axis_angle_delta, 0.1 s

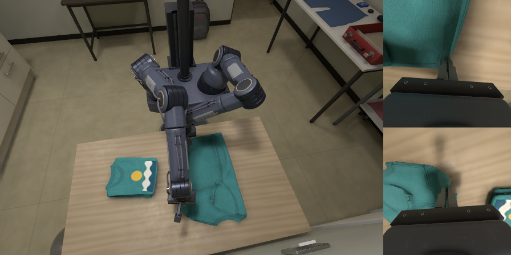R 644 -128 70, 6 -1 -100, -22 -98 -1, 5. L 317 -59 32, 0 0 -100, -1 -100 0, 3. Base. Camera 802 -128 969, -51 11 -85, 19 98 1

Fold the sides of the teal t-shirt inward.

right position: 0.1 2.0 1.3; rotation: -0.02 -0.18 0.98 5.1; gripper: 0.6
left position: -0.1 0.4 0.4; gripper: 0.2
base: 0.0 0.0 0.0
